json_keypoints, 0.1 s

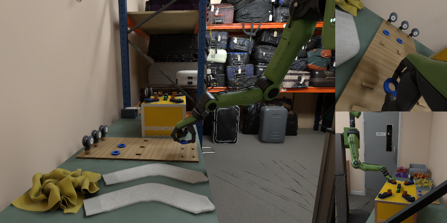R 481 -372 53, 0 0 -100, 82 -57 0, 20, tips 17 22 107, 17 70 108, 6 45 63, -10 42 56. Base. Camera 818 463 391, -29 -93 -20, -95 30 0
{"arm": {"points": [481.4, -372.6, 173.1, 464.8, -360.9, 53.1, 498.0, -383.8, 53.0], "thumb": [16.7, 22.3, 106.6], "index": [17.0, 70.2, 108.0], "middle": [6.1, 45.1, 62.6], "ring": [-10.0, 42.4, 56.3]}, "base": [0.0, 0.0, 0.000]}

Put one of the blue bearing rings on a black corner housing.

{"arm": {"points": [486.8, -380.5, 194.6, 476.0, -372.2, 74.7, 495.7, -387.8, 74.5], "thumb": [16.6, 27.6, 105.0], "index": [18.0, 63.6, 105.9], "middle": [6.1, 45.1, 62.5], "ring": [-10.0, 42.5, 56.2]}}
